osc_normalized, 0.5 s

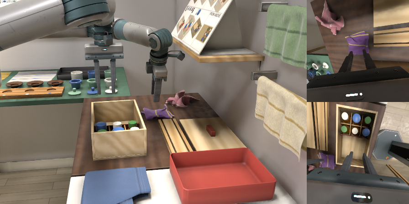R 512 -50 179, 0 1 -100, -100 0 0, 39. L 716 64 107, 0 34 -94, -1 -94 -34, 39. Base. Camera 476 -1122 532, 18 92 -35, 98 -19 0

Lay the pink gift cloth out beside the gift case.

[0.000, 0.000, 0.000, 0.000, 0.000, 0.000, 0.39, 0.022, 0.227, 0.015, -0.100, -0.052, -0.085, 0.39, 0.000, 0.000, 0.000]
